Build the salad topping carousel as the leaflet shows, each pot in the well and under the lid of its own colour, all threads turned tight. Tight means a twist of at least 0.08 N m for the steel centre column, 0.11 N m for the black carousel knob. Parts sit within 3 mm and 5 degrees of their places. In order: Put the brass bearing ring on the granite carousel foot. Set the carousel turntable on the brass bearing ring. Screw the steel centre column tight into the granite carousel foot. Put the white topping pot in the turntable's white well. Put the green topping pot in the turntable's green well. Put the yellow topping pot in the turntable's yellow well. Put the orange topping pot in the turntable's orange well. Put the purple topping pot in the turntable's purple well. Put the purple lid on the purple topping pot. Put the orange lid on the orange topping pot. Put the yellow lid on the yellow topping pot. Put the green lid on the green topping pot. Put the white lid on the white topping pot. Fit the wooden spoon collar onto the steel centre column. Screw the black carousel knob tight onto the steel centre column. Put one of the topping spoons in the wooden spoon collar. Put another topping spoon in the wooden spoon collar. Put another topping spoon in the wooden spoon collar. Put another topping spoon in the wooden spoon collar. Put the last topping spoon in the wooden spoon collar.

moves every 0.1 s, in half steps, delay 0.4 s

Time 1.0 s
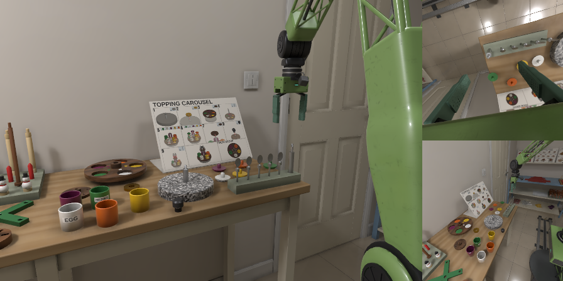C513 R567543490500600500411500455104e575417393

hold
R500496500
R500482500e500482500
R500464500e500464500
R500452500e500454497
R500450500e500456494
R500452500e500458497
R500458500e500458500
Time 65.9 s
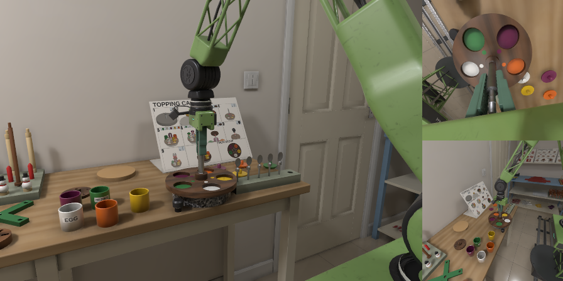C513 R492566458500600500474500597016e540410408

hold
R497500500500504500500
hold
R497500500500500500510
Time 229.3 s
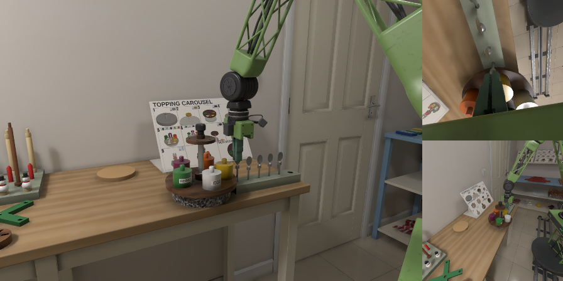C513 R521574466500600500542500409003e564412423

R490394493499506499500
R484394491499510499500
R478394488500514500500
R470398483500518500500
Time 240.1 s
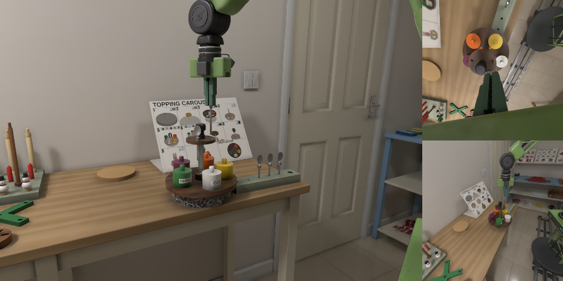C513 R499530454500600500586500449003e576400398

R500508500
R500518500
R500520500
R500516500
R500510500
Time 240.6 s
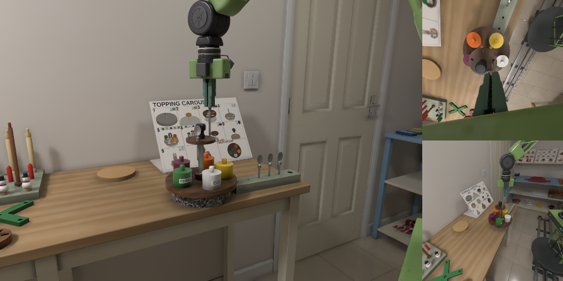C513 R498530454500600501586500450003e575400398

hold
hold
hold
R500520500
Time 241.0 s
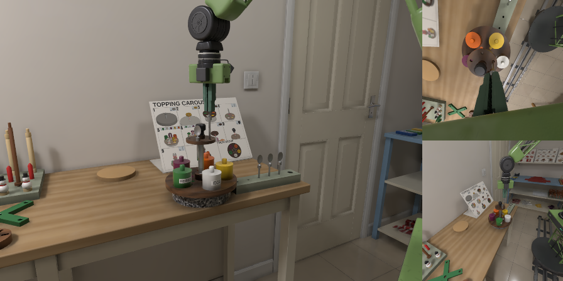C513 R498534454500600501586500449003e574401400

R500542500
R499554501
R500550500
R500540500
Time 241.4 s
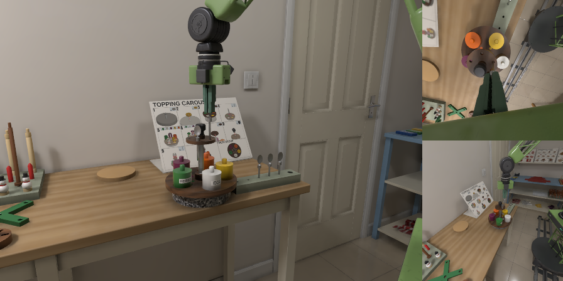C513 R498535454500600501586500450003e573401400

R500528500500500500510
R500514500500500500507
hold
hold
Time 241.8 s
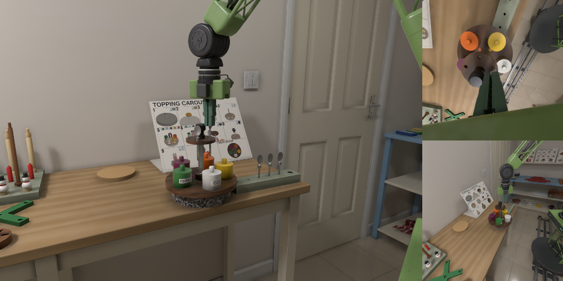C513 R498545454500600500586500450003e568404403

hold
hold
R500484500
R501468499
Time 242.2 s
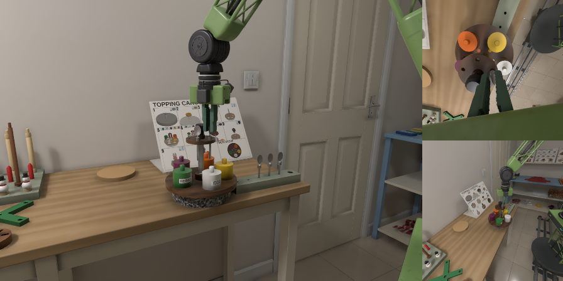C513 R499548454500600500586500450012e566405405

R501460499
R503466500
R517474508500506500500
R535478519500514500513
R556490531500524500500
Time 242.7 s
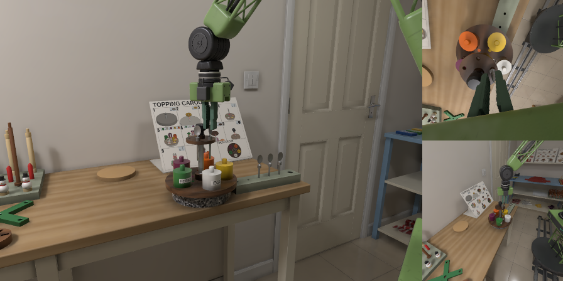C513 R499545454500600500586500450013e568404403

R572504537500532500500
R583512543500536500500
R586514546500538500500
R586524546500538500500
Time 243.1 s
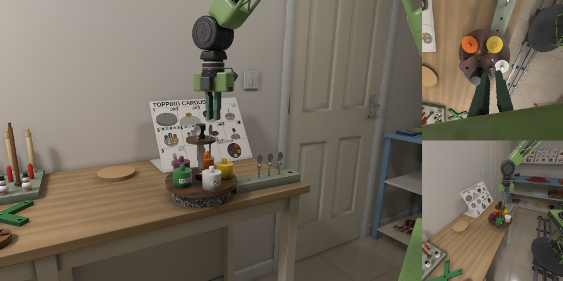C513 R502539455500600501584500445016e574402402

R585536544500536500500
R578556540499534499500
R566572535500528497500
R546584524501520499500
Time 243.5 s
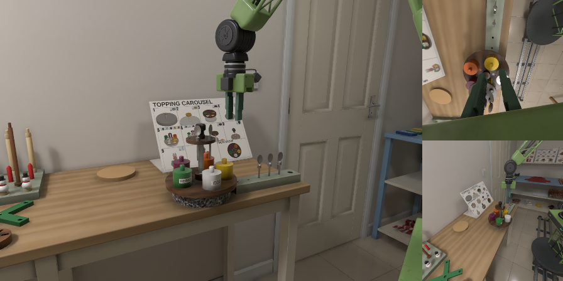C513 R519541464500600500567500426026e582400405

R529586513501512499500
R514570508501506499500
R504548504
R503524500
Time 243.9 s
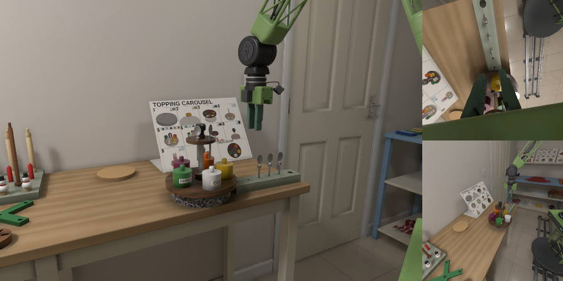C513 R536552473500600500547500412026e584402414

R500510500
hold
R500500500
hold
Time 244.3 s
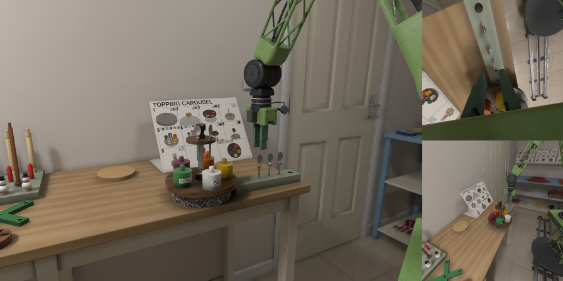C513 R540567475500600500542500409026e579407424

hold
hold
R500514500
R500530503499500501500
R499536504
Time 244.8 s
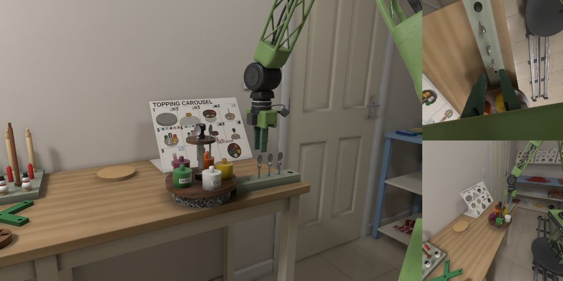C513 R540568475500600500542500409026e578408425

R499532501
R500526497
R500522500
R500512500
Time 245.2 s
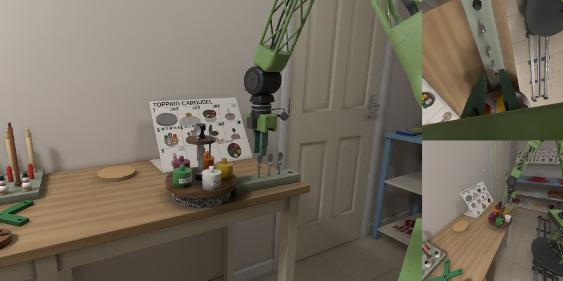C513 R540572475500600500542500409026e577409427

hold
hold
R501500501500500500474
hold
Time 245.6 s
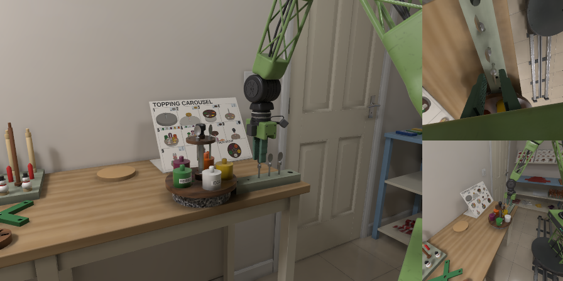C513 R540578475500600500542500409026e573412431

hold
hold
hold
hold
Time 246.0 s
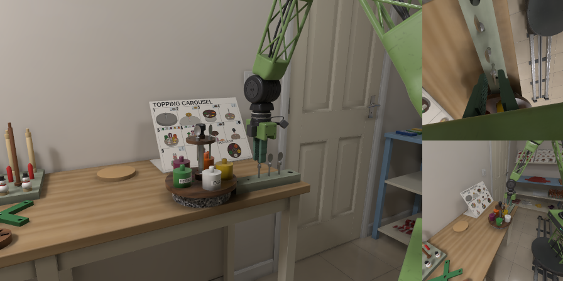C513 R540578475500600500542500409016e573413432

hold
hold
R500480500
R500460500
